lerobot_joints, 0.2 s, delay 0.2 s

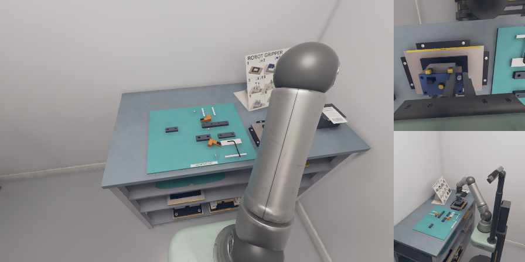R joints 20 33 -22 96 14 54 131, 474 -317 99, 0 0 -100, -3 100 0, 15. Torso joints 531. Base. Head -9 49. Camera 10 138 660, 65 -10 -75, -15 -99 0
{"j1.pos": 20.1, "j2.pos": 32.6, "j3.pos": -21.8, "j4.pos": 95.9, "j5.pos": 14.3, "j6.pos": 54.5, "j7.pos": 131.2, "grip.pos": 14, "t1.pos": 531.2, "forward.pos": 0.0, "left.pos": 0.0, "turn_left.pos": 0.0, "pan.pos": -8.7, "tilt.pos": 48.7}

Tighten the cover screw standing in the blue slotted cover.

{"j1.pos": 26.8, "j2.pos": 31.1, "j3.pos": -12.6, "j4.pos": 95.5, "j5.pos": 7.9, "j6.pos": 54.5, "j7.pos": 101.6, "grip.pos": 14, "t1.pos": 531.0, "forward.pos": 0.0, "left.pos": 0.1, "turn_left.pos": 0.0, "pan.pos": -8.8, "tilt.pos": 48.7}
